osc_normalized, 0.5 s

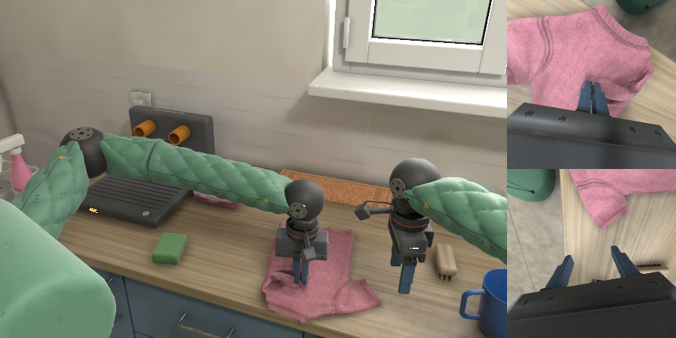R 660 -329 117, 0 0 -100, 94 34 0, 70. L 674 -118 23, 1 0 -100, -26 97 0, 5. Camera -114 -372 744, 80 37 -47, 41 -91 -2

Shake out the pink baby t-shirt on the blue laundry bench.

[0.000, 0.000, 0.000, 0.000, 0.000, 0.000, -0.27, -0.004, 0.008, 0.000, 0.002, 0.006, 0.000, 0.89]
